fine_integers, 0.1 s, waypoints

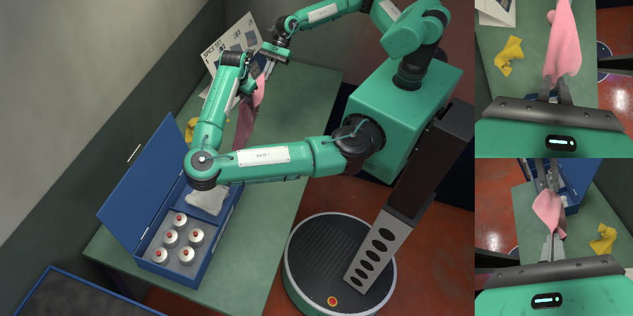R 529 36 1207, -13 75 -65, 98 18 0, 2. L 513 173 1209, 4 -32 -95, -100 -6 -2, 14. Base. Camera -140 946 2135, 42 -46 -78, -75 -66 -1
52890,3638,120680,-15307,-18289,-7088,180,51313,17339,120860,21121,-19952,3755,1444,0,0,0

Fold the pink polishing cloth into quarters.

52893,3160,121360,-15262,-18563,-6809,0,51252,17527,120544,21133,-19505,3896,4212,0,-1,2
